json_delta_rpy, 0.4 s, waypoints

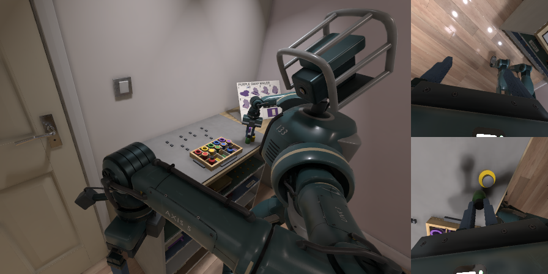R 209 -436 70, 0 0 -100, -100 -1 0, 18. L 375 450 246, 0 0 -100, 0 -100 0, 110. Base. Camera 221 643 650, 20 -84 -51, -96 -28 8

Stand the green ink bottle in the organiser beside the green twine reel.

{"right": {"position": {"x": 46.0, "y": 79.6, "z": 80.7}, "rotation": {"roll": 0.2, "pitch": 0.3, "yaw": 0.5}, "grip": 0.00}, "left": {"position": {"x": 0.0, "y": 0.0, "z": -0.2}}}
